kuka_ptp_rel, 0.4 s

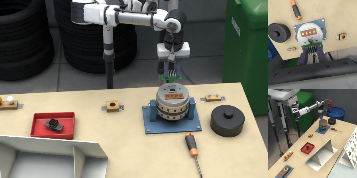R joints 51 108 -74 113 113 -96 -114, 656 70 225, 0 0 -100, 0 -100 0, 29. Torso joints 651. Base. Camera 1876 -158 1261, -74 5 -67, 8 100 0

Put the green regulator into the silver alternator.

PTP_REL {A1 -1.08, A2 -1.86, A3 -2.91, A4 1.40, A5 -2.85, A6 2.11, A7 1.30}
GRIP(0.2)
